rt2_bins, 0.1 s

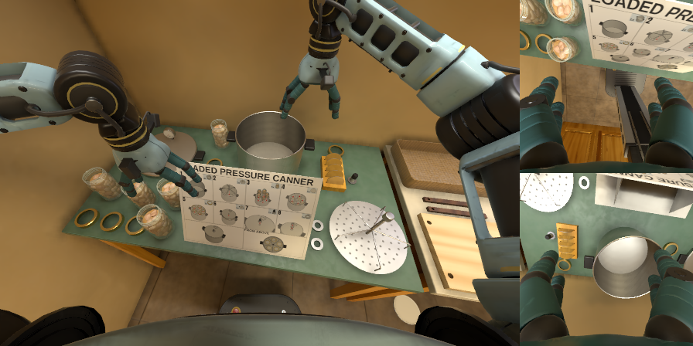R 556 -126 389, 0 0 -100, 0 100 0, 112, tips 19 -66 131, 19 66 131, -19 66 131, -19 -66 131. L 355 209 337, 0 0 -100, 0 -100 0, 112, tips 19 66 131, 19 -66 131, -19 -66 131, -19 66 131. Base. Head 0 53. Camera 129 1 684, 60 0 -80, 0 -100 0

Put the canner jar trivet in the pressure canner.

0 128 128 128 128 128 128 0 128 128 128 128 128 128 128 128 128 128 128 128 128 128 128 128 128 128 0 128 128 128 128 128 128 128 128 128 128 128 128 131 123 117 128 128
